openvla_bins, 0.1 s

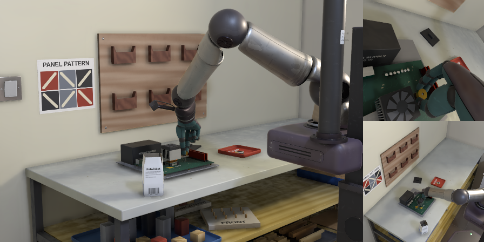R 8 103 1703, 0 98 17, 15 -17 97, 14, tips 13 33 124, 24 59 125, 7 64 126, -10 43 56, -22 42 51. Base. Camera 445, 0 -99 -17

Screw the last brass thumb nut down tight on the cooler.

128 128 128 128 128 128 51 128 126 128 128 130 128 128 130 128 128 128 128 128 128 128 128 128 128
